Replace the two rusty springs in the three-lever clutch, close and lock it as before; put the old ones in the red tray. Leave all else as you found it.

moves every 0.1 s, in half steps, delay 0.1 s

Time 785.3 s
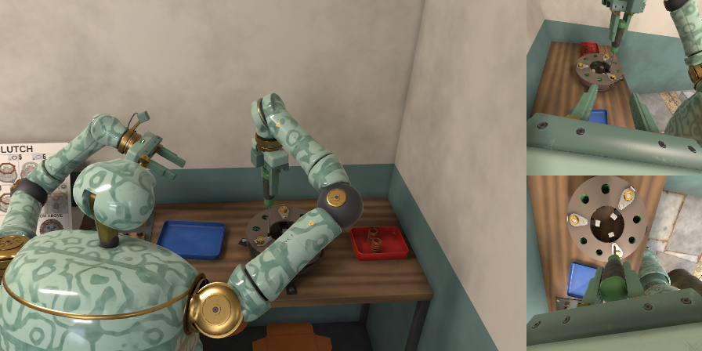C533 R507684511502600499525498403029e540650453 L448677524587542476474500403053e344698526

R500496500503558501500
R500492500501500502500
R498490501501444502500
R496492501502410499500
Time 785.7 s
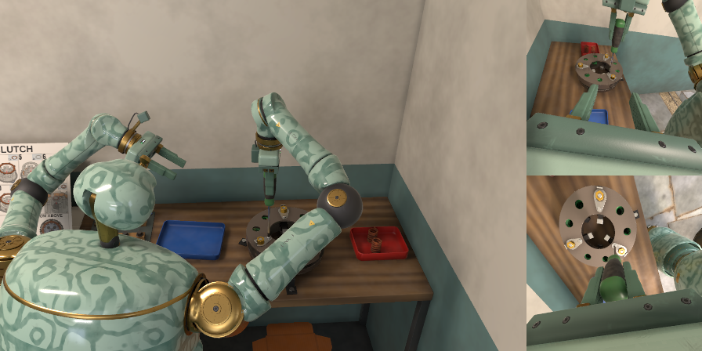C533 R507683512502600498494498400029e540651453 L448677524587542476474500404053e344698526

R498498501502396499500
R497500499502392499500
R499498496500392500500
R499498496500392500500
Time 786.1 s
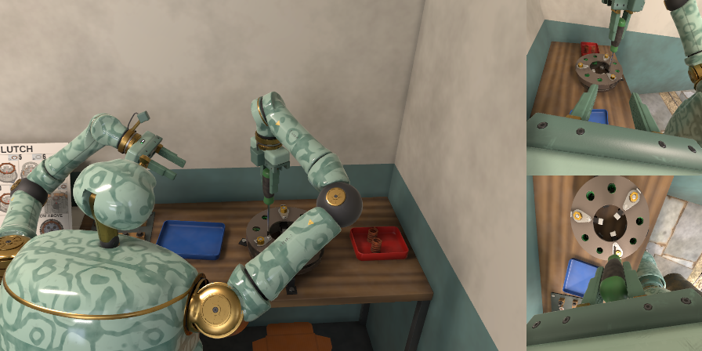C533 R507683512502600501560500420029e540649452 L448677524587542476474500404053e344698526

R499498496500392500500
R499498496500392500500
R499498496500392500500
R499498496500392500500
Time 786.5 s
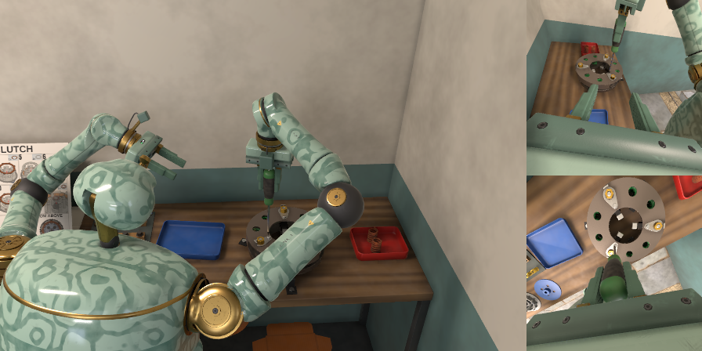C533 R507683511500600501599500485029e540648450 L448677524587542476474500404053e344698526

R501498497500392500500
R501500497501390502500
R501498497501390502500
R503498497500392500500
